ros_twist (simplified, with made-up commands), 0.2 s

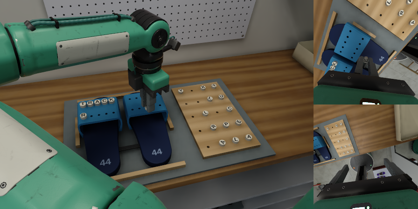R 489 -185 400, 0 0 -100, 0 -100 0, 110. L 528 245 127, -1 -1 -100, -89 -45 1, 15. Camera 75 304 565, 71 -13 -69, -15 -99 3

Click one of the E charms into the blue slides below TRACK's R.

right_twist: {linear: {x: 0.000, y: 0.002, z: 0.000}, angular: {x: 0.00, y: 0.00, z: 0.00}}
right_gripper: {position: 0.110}
left_twist: {linear: {x: 0.032, y: 0.216, z: 0.008}, angular: {x: -0.01, y: -0.01, z: -0.48}}
left_gripper: {position: 0.000}
